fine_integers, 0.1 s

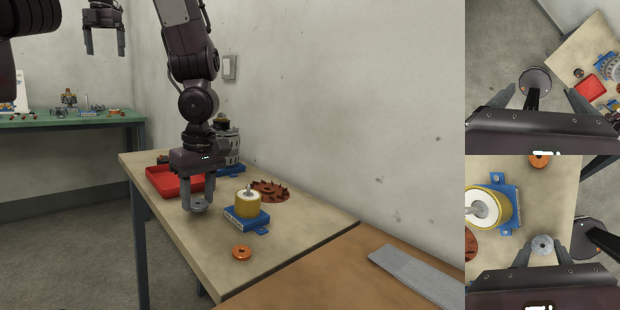R 159 -526 34, 0 0 -100, -82 57 0, 47. L 437 -81 352, 0 0 -100, 0 -100 0, 110. Base. Camera -276 -701 291, 93 22 -30, 25 -97 6
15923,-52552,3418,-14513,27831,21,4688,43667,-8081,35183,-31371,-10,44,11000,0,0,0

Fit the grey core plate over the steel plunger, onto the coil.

16363,-55098,7639,-14526,27834,27,3703,43642,-7987,35211,-31391,-11,20,11000,5,-3,4
